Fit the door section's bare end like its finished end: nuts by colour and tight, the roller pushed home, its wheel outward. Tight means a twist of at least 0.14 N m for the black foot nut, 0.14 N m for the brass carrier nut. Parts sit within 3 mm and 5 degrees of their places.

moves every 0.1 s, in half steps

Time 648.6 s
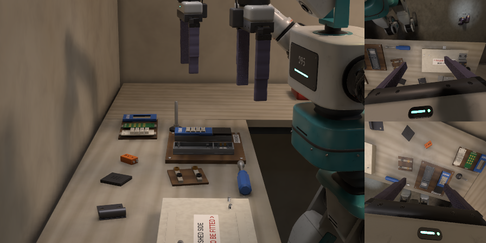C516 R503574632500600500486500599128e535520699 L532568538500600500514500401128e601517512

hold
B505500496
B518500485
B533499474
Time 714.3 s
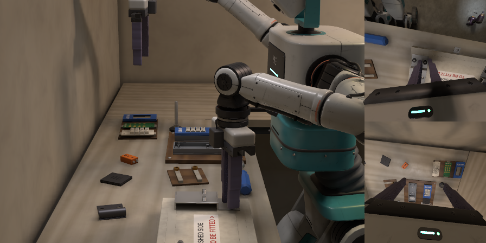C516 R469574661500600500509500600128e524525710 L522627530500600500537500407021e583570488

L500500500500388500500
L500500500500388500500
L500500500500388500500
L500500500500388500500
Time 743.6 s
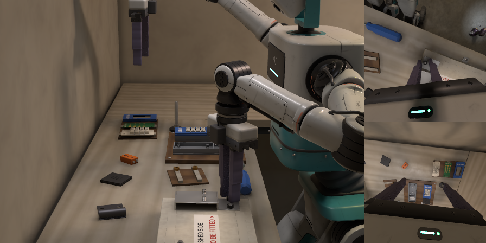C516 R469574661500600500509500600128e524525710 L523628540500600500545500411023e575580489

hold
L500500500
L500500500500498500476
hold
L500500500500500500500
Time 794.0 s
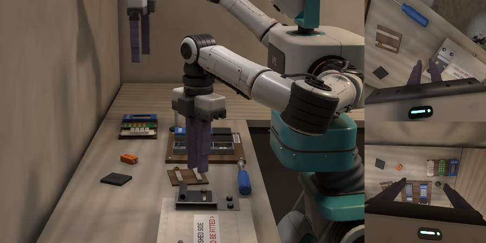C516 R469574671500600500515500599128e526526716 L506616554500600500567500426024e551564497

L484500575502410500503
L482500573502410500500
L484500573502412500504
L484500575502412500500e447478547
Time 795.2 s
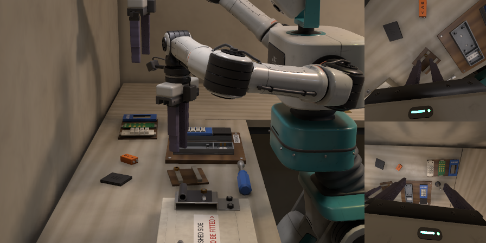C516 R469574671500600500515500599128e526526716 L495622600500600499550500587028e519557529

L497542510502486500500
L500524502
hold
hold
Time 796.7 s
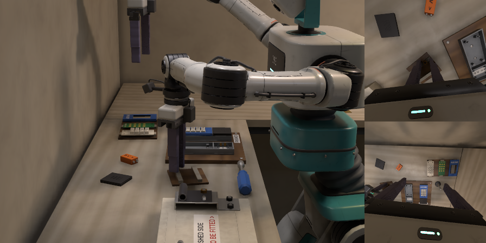C516 R469574671500600500515500599128e526526716 L494634601500600500539500592028e518562529

hold
hold
hold
hold
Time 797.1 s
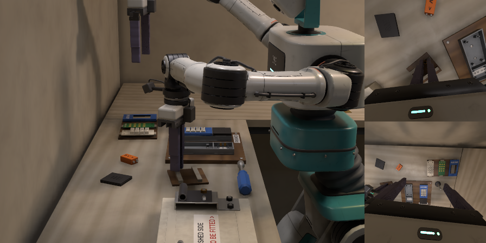C516 R469574671500600500515500599128e526526716 L494634601500600500539500592012e518562529

hold
L500480500
L500456498500498500500
L500428492500492500500
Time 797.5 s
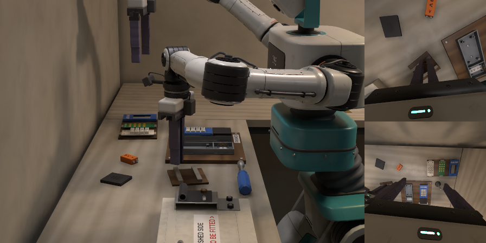C516 R469574671500600500515500599128e526526716 L494628601500600500538500592012e518560529

L503414480500482500500
L508428452500456500500
L516456425500430498500
L519480411500418498500e556486431
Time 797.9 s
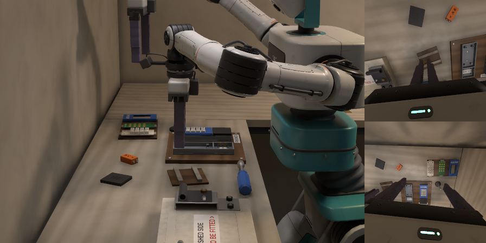C516 R469574671500600500515500599128e526526716 L497615589499600501500499600012e525554521

L519494409500418498500
L519498411498418500500
L519498411498416498500
L519498409498416498500
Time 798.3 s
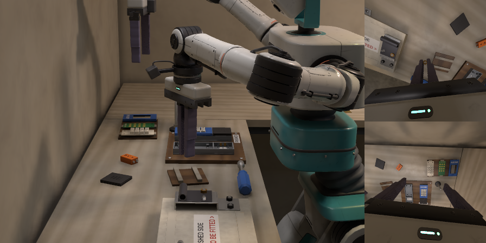C516 R469574671500600500515500599128e526526716 L501614569500600501441499581012e538554507

L519500409500418500500
L519500411500418500500
L517498411498416498500e568510462
L517498411498416498500
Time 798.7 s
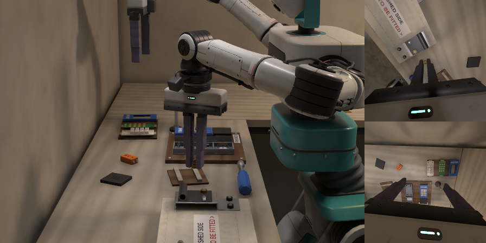C516 R469574671500600500515500599128e526526716 L505614549500600501405500531012e554558496

L517498411498418500500
L516500419498424500500
L514502429500434498500
L508512452500456498500
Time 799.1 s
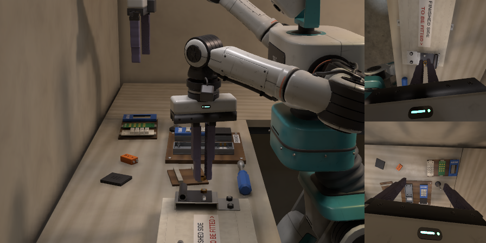C516 R469574671500600500515500599128e526526716 L508614533500600501402500478012e567563491

L505524476498478500500
L502518492
hold
hold
L500502502
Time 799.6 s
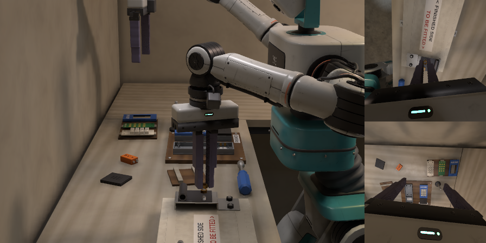C516 R469574671500600500515500599128e526526716 L508617531500600500404500473012e570564490

L500506502
L500510500
L500510500
L500510500
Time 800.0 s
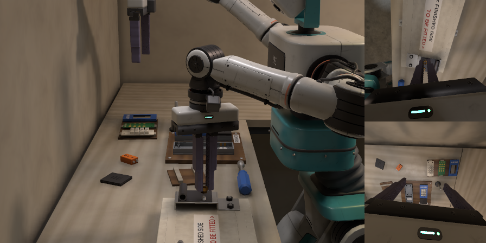C516 R469574671500600500515500599128e526526716 L508619531500600500404500473012e570565490

L498510500
L500512500
L500512500
L500510500
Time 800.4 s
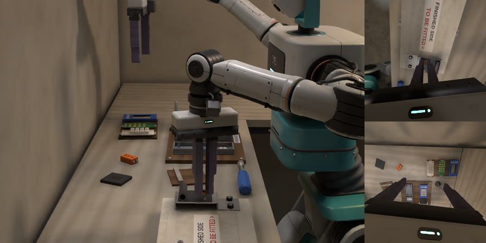C516 R469574671500600500515500599128e526526716 L508621531500600500404500473012e570565490

L500510500
L500510500
L500506500
hold
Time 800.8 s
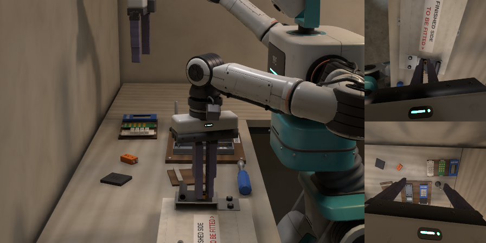C516 R469574671500600500515500599128e526526716 L508623531500600500404500473012e570566490

R500500500
hold
L500504500500508500500
L500504500500546500500
L500504500500588500500
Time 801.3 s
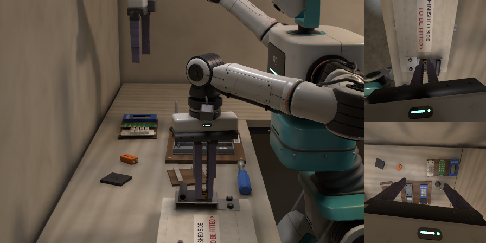C516 R469574671500600500515500599128e526526716 L508623531500600500401500487012e570566490

L500504500500608500500
L500504500500612500500e502498500
L500504500500612500500
L500502500500614500500
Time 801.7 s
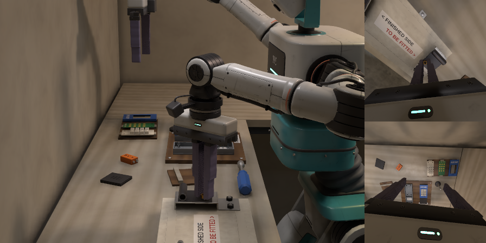C516 R469574671500600500515500599128e526526716 L508623531500600500429500570012e570566490

L500502500500614500500
L500502500500614500500
L500502500500612500500
L500502500500612500500e500494502
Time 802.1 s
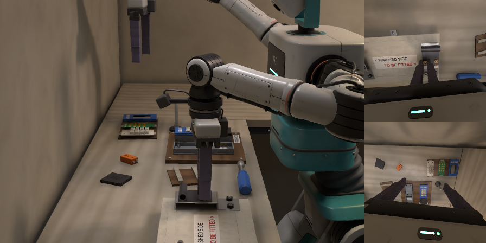C516 R469574671500600500515500599128e526526716 L508623531500600500505500600012e570566490

L500502500500612500500
L500502500500612500500
L500502500500612500500
L500502500500612500500
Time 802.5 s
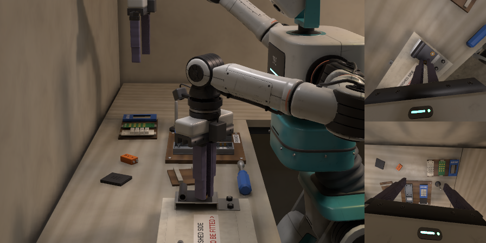C516 R469574671500600500515500599128e526526716 L508623531500600500578500563012e570566490

L500502500500612500500
L500502500500612500500
L500502500500612500500e502496500
L500502500500612500500
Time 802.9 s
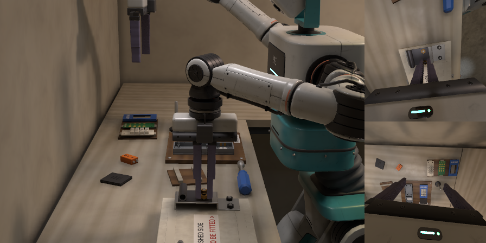C516 R469574671500600500515500599128e526526716 L508623531500600500599500484012e570566490

L500502500500612500500
L500502500500612500500
L500502500500610500500
L500502500500610500500
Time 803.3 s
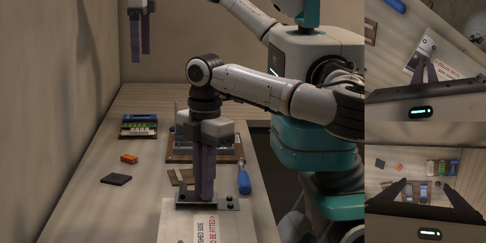C516 R469574671500600500515500599128e526526716 L508623531500600500555500416012e570566490

L500502500500612500500
L500502500500608500500e502496500
L500500500500590500500
L500500500500566500510
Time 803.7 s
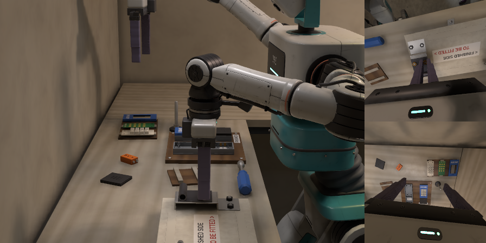C516 R469574671500600500515500599128e526526716 L508623531500600500486500401012e570566490

L500500500500536500509
L500500500500512500500
hold
hold
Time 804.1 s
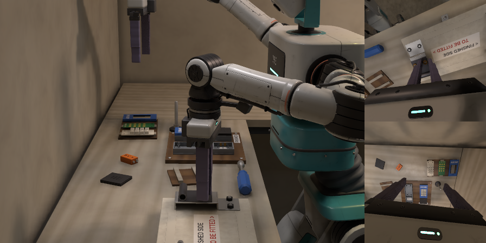C516 R469574671500600500515500599128e526526716 L508623531500600500476500403021e570566490

hold
L500500500500492500500
L500500500500454500500
L500500500500412500500
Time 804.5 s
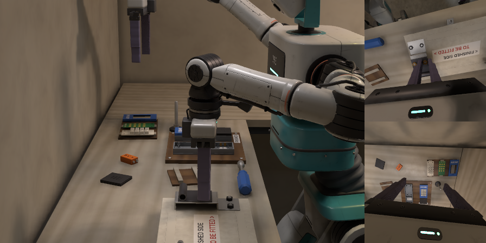C516 R469574671500600500515500599128e526526716 L508623531500600500499500400021e570566490

L500500500500392500500
L500500500500390500500
L500500500500388500500e500494502
L500500500500388500500
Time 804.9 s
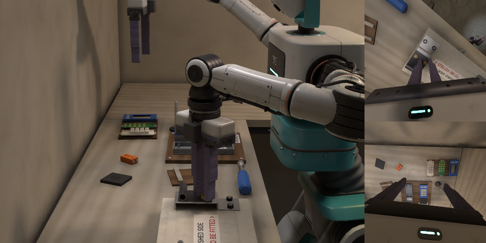C516 R469574671500600500515500599128e526526716 L508623531500600500573500432021e570566490

L498500500500388500500
L500500500500388500500
L500500500500388500500
L500500500500388500500
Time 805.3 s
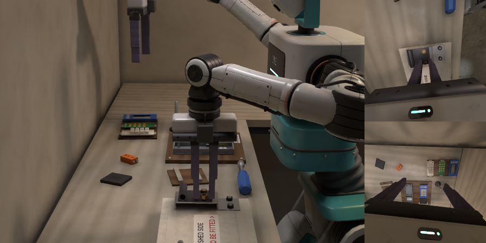C516 R469574671500600500515500599128e526526716 L508623531500600500600500509021e570566490

L500500500500388500500
L500500500500390500500e504492500
L500500500500390500500
L500500500500388500500
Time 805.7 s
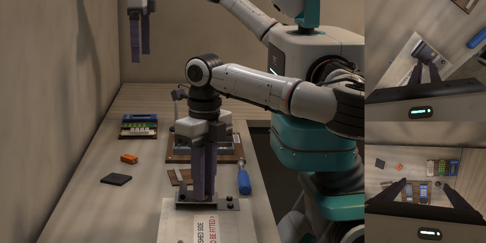C516 R469574671500600500515500599128e526526716 L508623531500600500561500579021e570565490

L500502500500388500500
L500500500500388500500
L500500500500388500500
L500500500498388500500
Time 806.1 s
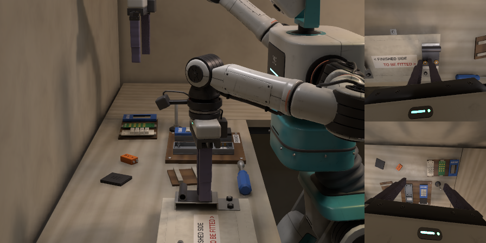C516 R469574671500600500515500599128e526526716 L508623531500600500481500598021e570566490

L500500500498388500500
L500500500500390500500e502496500
L500500500500390500500
L500500500500388500500
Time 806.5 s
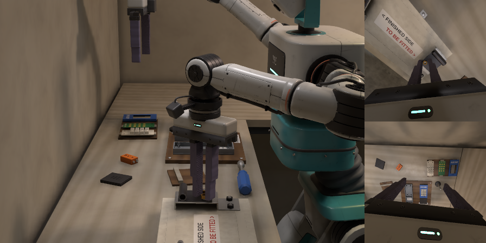C516 R469574671500600500515500599128e526526716 L508623531500600500415500552021e570566490

L500500500500388500500
L500500500500392500500
L500500500500410500500
L500500500500434498500e502490500
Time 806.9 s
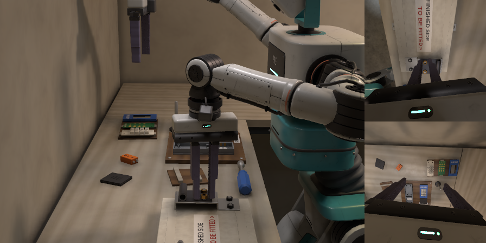C516 R469574671500600500515500599128e526526716 L508623531500600500402500483021e570566490

L500500500500464498500
L500498500500488500500
hold
L500500500500500500479
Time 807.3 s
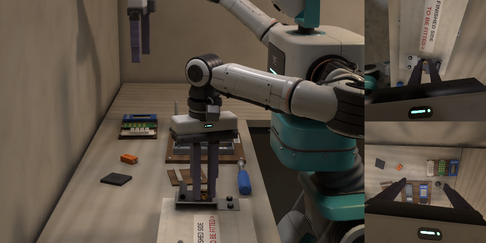C516 R469574671500600500515500599128e526526716 L508623531500600500404500472021e570565490

hold
hold
hold
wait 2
L500500500500548500500
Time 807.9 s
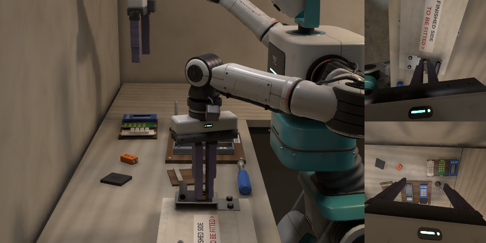C516 R469574671500600500515500599128e526526716 L508623531500600500404501472012e570565490

L500500500500594500500
L500500500500610500500
L500500500500610502500
L500500500502612500500
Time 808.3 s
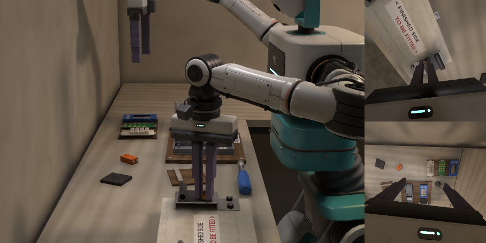C516 R469574671500600500515500599128e526526716 L508623531500600500411500546012e570566490

L500500500500612500500
L500500500500612500500
L500500500502612500500
L500500500502612500500e504494500
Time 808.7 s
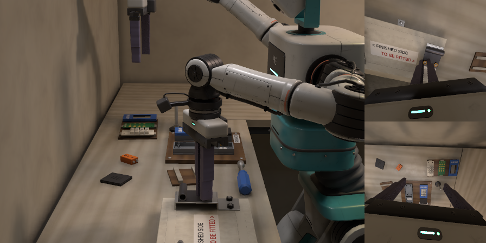C516 R469574671500600500515500599128e526526716 L508623531500600500475500597012e570566490

L500500500500610500500
L500500500500610500500
L500500500502612500500
L500500500502612500500
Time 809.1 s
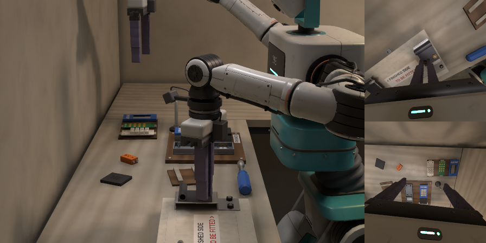C516 R469574671500600500515500599128e526526716 L508623531500600500554500584012e570566490

L500500500500612500500
L500500500500612500500
L500500500502612500500
L500500500502612500500e500496502
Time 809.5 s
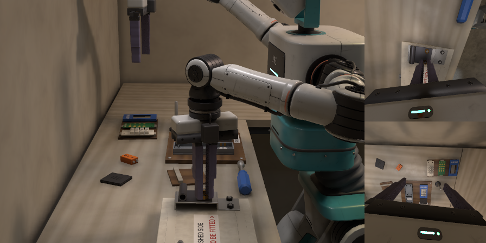C516 R469574671500600500515500599128e526526716 L508623531500600500599500516012e570567490

L500500500500612500500
L500500500500612500500
L500500500500612500500
L500500500500612500500
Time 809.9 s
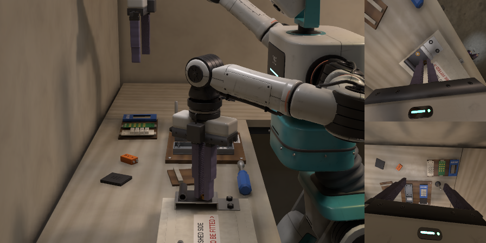C516 R469574671500600500515500599128e526526716 L508623531500600500578500437012e570566490

L500500500500612500500
L500500500500610500500e502496500
L500500500500608500500
L500500500500590500500
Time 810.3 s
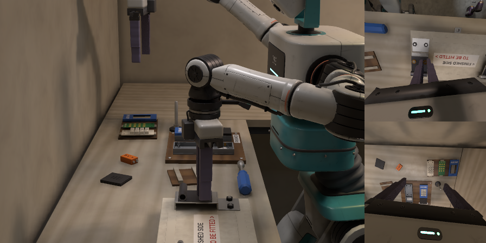C516 R469574671500600500515500599128e526526716 L508623531500600500507500400012e570566490

L500500500500566500510
L500500500500536500509
hold
hold
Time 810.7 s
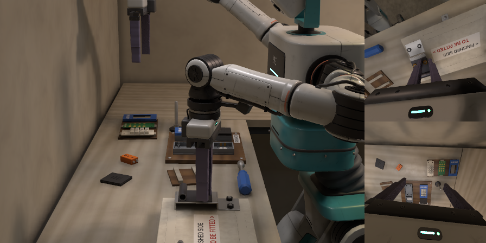C516 R469574671500600500515500599128e526526716 L508623531500600500475500403021e570566490

L500500500500492500500
L500500500500454500500
L500500500500412500500
L500502500500392500500
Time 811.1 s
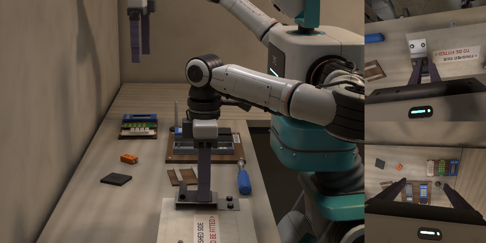C516 R469574671500600500515500599128e526526716 L508623531500600500509500400021e570567490

L500500500500388500500e502496500
L500500500500388500500
L500500500500388500500
L500500500500388500500
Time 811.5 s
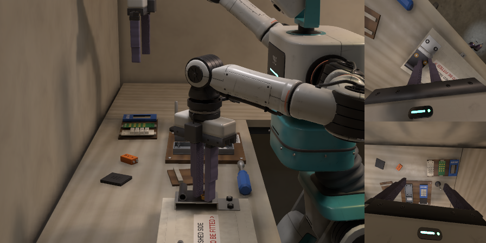C516 R469574671500600500515500599128e526526716 L508623531500600500580500440021e570566490

L500500500500388500500
L500500500500388500500
L500500500500388500500e504492500
L500500500500390500500
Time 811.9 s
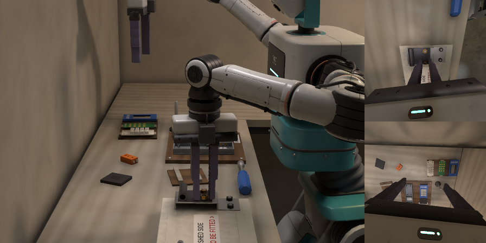C516 R469574671500600500515500599128e526526716 L508623531500600500598500519021e570566490

L500498500500390500500
L500500500500388500500
L500500500500388500500
L500500500500388500500
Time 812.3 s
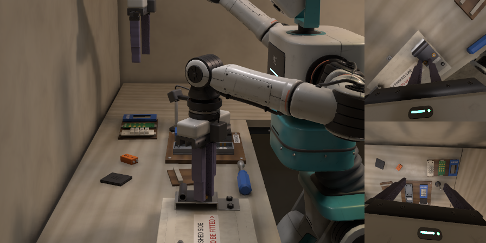C516 R469574671500600500515500599128e526526716 L508623531500600500552500586021e570566490

L500500500500388500500
L500500500500388500500
L500500500500388500500e500494502
L500500500498390500500
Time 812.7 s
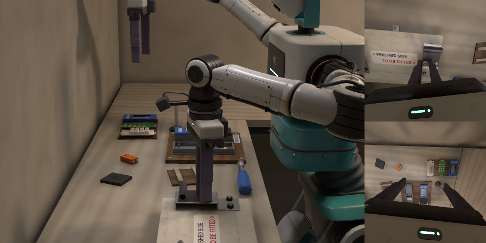C516 R469574671500600500515500599128e526526716 L508623531500600501471499596021e570566490

L500500500498390500500
L500500500500388500500
L500500500500388500500
L500500500500388500500
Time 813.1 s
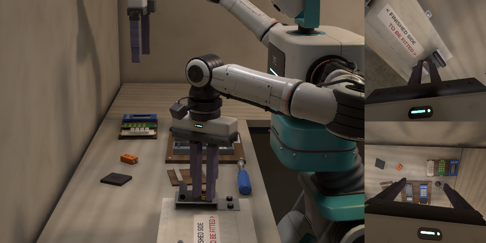C516 R469574671500600500515500599128e526526716 L508623531500600500410500543021e570566490

L500500500500392500500
L500500500500410500500e502494500
L500500500500434500500
L500500500500464500500
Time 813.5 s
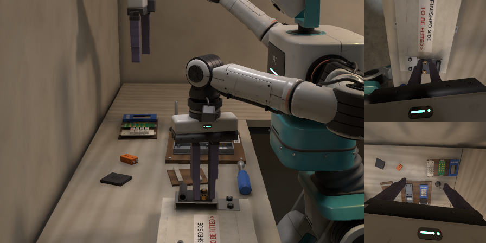C516 R469574671500600500515500599128e526526716 L508623531500600500403500478021e570565490

hold
hold
L500500500500500500479
hold
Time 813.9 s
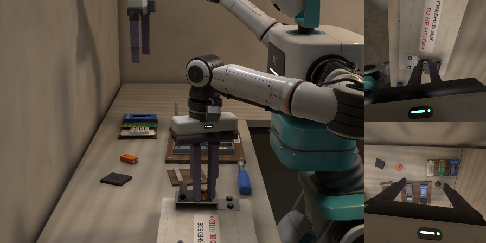C516 R469574671500600500515500599128e526526716 L508623531500600500404500472021e570565490

hold
hold
hold
hold
L500500500500548500500
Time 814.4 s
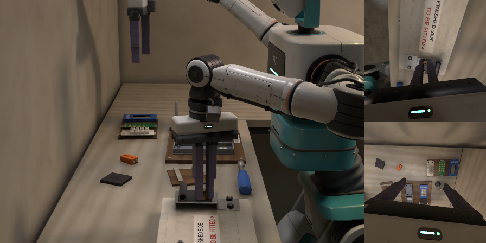C516 R469574671500600500515500599128e526526716 L508623531500600500403500476012e570565490

L500500500500594500500
L500500500500610500500
L500500500500610500500
L500500500500612500500
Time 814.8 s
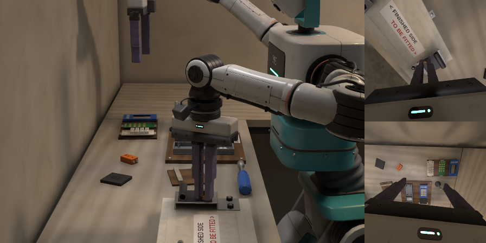C516 R469574671500600500515500599128e526526716 L508623531500600500416500555012e570566490

L500500500500612500500e500494502
L500500500500612500500
L500500500500612500500
L500500500500612500500
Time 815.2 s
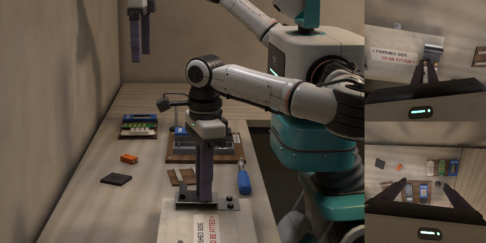C516 R469574671500600500515500599128e526526716 L508623531500600500485500599012e570566490

L500500500500610500500
L500500500500610500500
L500500500500612500500
L500500500500612500500e498496502
